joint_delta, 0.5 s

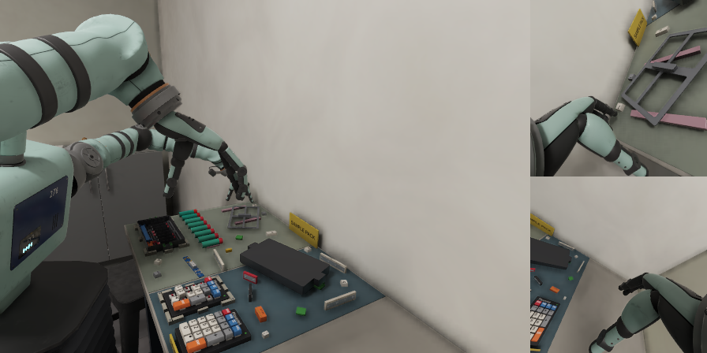R joints 129 83 -73 116 -120 108 -152, 480 -199 1139, 0 0 -100, 100 0 0, 81, tips 13 -10 103, 18 89 104, 3 90 105. L joints 44 94 -46 75 128 -47 -14, 543 560 823, -2 1 -100, -98 20 3, 59, tips 13 10 103, 13 -87 104, 6 -36 62. Torso joints 154. Base. Camera 524 -631 1297, 9 95 -30, 100 -9 2

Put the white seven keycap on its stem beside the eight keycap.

L518495525474541435454469t500479487i500523487m500500500 B500500500
